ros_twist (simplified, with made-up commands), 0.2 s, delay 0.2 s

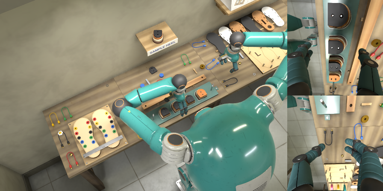R 375 -297 144, 0 -2 -100, 100 2 0, 51, tips 0 -35 145, 12 33 147, -12 33 147. L 340 41 75, -1 -1 -100, 100 0 -1, 124, tips 0 72 147, 12 -69 148, -12 -69 148. Base. Camera -216 453 1475, 44 -17 -88, -46 -88 -6

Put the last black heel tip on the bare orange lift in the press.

right_twist: {linear: {x: 0.000, y: 0.000, z: 0.000}, angular: {x: 0.00, y: 0.00, z: 0.00}}
right_gripper: {position: 0.051}
right_thumb: {thumb_x: 0.000, thumb_y: 0.000, thumb_z: 0.000}
right_index: {index_x: 0.000, index_y: 0.000, index_z: 0.000}
right_middle: {middle_x: 0.000, middle_y: 0.000, middle_z: 0.000}
left_twist: {linear: {x: 0.000, y: 0.000, z: 0.010}, angular: {x: 0.00, y: 0.00, z: -0.04}}
left_gripper: {position: 0.122}
left_thumb: {thumb_x: 0.000, thumb_y: -0.045, thumb_z: 0.002}
left_index: {index_x: 0.000, index_y: 0.050, index_z: 0.002}
left_middle: {middle_x: 0.000, middle_y: 0.045, middle_z: 0.002}
cmd_vel: {linear: {x: 0.000, y: 0.000}, angular: {z: 0.00}}
